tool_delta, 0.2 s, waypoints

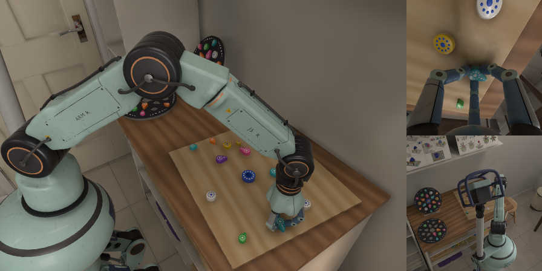R 178 694 424, 0 100 0, 22 0 -97, 21, tips 0 -17 145, 17 10 145, -16 10 145. Base. Camera 721, -3 66 75, 100 5 0

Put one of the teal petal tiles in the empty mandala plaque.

R500500499500500500485t500520490i474485483m526485483 B500500500
